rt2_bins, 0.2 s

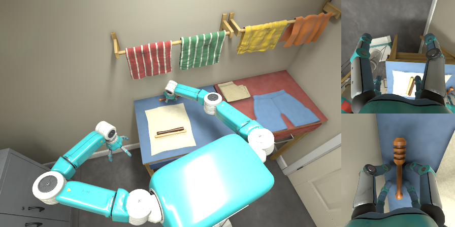R 692 -144 820, 39 -8 -92, -48 83 -28, 44, tips 0 -29 123, 28 0 123, 0 28 123, -28 0 123. L 405 300 939, -1 0 -100, 82 57 -1, 126, tips 0 73 123, 73 0 123, 0 -73 123, -73 0 123. Base. Camera -92 181 1868, 52 -21 -83, -44 -90 -5

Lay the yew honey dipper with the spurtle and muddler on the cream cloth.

0 128 127 127 128 128 128 166 128 128 128 128 128 128 128 128 128 128 128 128 128 128 128 128 128 128 0 128 128 128 128 128 128 128 128 128 128 128 128 128 128 128
